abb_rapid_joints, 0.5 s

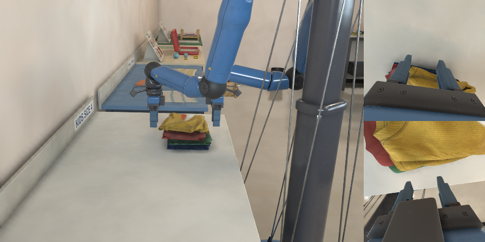R joints -47 3 98 0 -101 -6, 331 59 97, 0 0 -100, 80 -60 0, 55. L joints 8 9 89 0 -98 -135, 489 272 90, 0 -1 -100, 80 -60 1, 56. Torso joints 794. Base. Camera -807 1113 605, 75 -58 -31, -60 -80 2
T_ROB_R: MoveAbsJ [-47.5,2.7,98.1,0.2,-100.9,-5.6], vmax, fine, tool0;
T_ROB_R: g_MoveTo 55.1;
T_ROB_L: MoveAbsJ [8.1,8.9,89.2,0.4,-97.9,-135.3], vmax, fine, tool0;
T_ROB_L: g_MoveTo 55.8;
Set_torso [793.7];
Set_base [0.0,0.0,0.0];

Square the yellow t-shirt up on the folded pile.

T_ROB_R: MoveAbsJ [-47.6,2.4,89.3,0.0,-91.5,-5.5], vmax, fine, tool0;
T_ROB_R: g_MoveTo 58.1;
T_ROB_L: MoveAbsJ [7.8,9.5,80.2,0.4,-89.7,-135.0], vmax, fine, tool0;
T_ROB_L: g_MoveTo 59.8;
Set_base [-0.1,0.0,0.0];
